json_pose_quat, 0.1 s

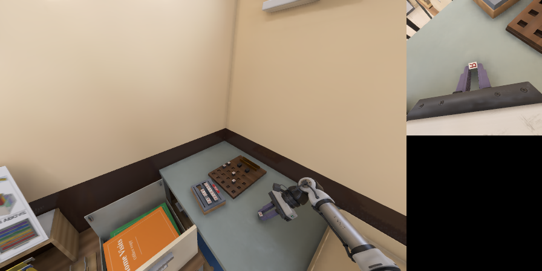R 674 -92 829, -27 62 -73, 91 41 0, 17. Base. Camera 255 32 1427, 82 30 -49, 35 -94 0
{"arm": {"position": [0.674, -0.092, 0.829], "rotation": [0.305, -0.507, -0.781, -0.201], "gripper": 0.017}, "base": [0.000, 0.000, 0.000]}

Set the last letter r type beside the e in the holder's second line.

{"arm": {"position": [0.674, -0.093, 0.827], "rotation": [0.332, -0.500, -0.770, -0.216], "gripper": 0.000}}
